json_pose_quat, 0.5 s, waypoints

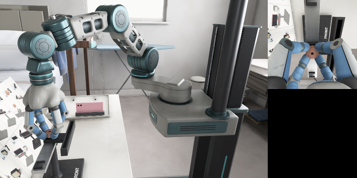R 531 263 194, 0 0 -100, -74 67 0, 23, tips 0 -22 156, 22 0 156, 0 21 157, -21 0 157. Base. Camera 324 803 533, -9 -93 -35, -100 9 2
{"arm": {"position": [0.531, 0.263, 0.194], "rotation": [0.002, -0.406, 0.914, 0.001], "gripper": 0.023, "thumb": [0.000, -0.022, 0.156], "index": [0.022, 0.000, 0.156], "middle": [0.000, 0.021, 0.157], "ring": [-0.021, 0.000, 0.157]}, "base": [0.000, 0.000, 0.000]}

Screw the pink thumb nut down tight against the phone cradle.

{"arm": {"position": [0.531, 0.262, 0.195], "rotation": [0.000, 0.142, 0.990, 0.003], "gripper": 0.009, "thumb": [0.000, -0.005, 0.148], "index": [-0.003, 0.000, 0.142], "middle": [0.000, -0.007, 0.141], "ring": [0.007, 0.000, 0.141]}}
